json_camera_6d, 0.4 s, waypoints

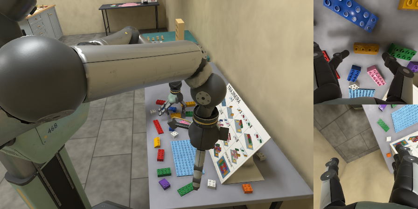R 125 161 573, 6 82 56, 32 -55 77, 126, tips 0 -75 145, 23 74 147, 0 74 147, -23 74 147. L 119 48 1275, 6 82 57, 99 -10 4, 77, tips 0 48 145, 23 -101 130, 0 -47 147, -23 -101 130. Base. Camera 1558, -6 -82 -57
{"right": {"position": [0.125, 0.161, 0.573], "rotation": [-0.944, -0.140, 0.298, 0.324, -0.550, 0.769], "gripper": 0.126, "thumb": [0.000, -0.075, 0.145], "index": [0.023, 0.074, 0.147], "middle": [0.000, 0.074, 0.147], "ring": [-0.023, 0.074, 0.147]}, "left": {"position": [0.119, 0.048, 1.275], "rotation": [-0.089, -0.562, 0.822, 0.994, -0.099, 0.040], "gripper": 0.077, "thumb": [0.000, 0.048, 0.145], "index": [0.023, -0.101, 0.130], "middle": [0.000, -0.047, 0.147], "ring": [-0.023, -0.101, 0.130]}, "base": [0.000, 0.000, 0.000]}

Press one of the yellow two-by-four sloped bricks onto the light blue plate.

{"right": {"position": [0.126, 0.161, 0.573], "rotation": [-0.944, -0.139, 0.298, 0.324, -0.551, 0.769], "gripper": 0.126, "thumb": [0.000, -0.075, 0.145], "index": [0.023, 0.074, 0.147], "middle": [0.000, 0.074, 0.147], "ring": [-0.023, 0.074, 0.147]}, "left": {"position": [0.120, 0.062, 1.285], "rotation": [-0.089, -0.563, 0.822, 0.994, -0.099, 0.040], "gripper": 0.046, "thumb": [0.000, 0.036, 0.145], "index": [0.023, -0.103, 0.129], "middle": [0.000, -0.032, 0.147], "ring": [-0.023, -0.102, 0.129]}, "base": [0.000, 0.000, 0.000]}
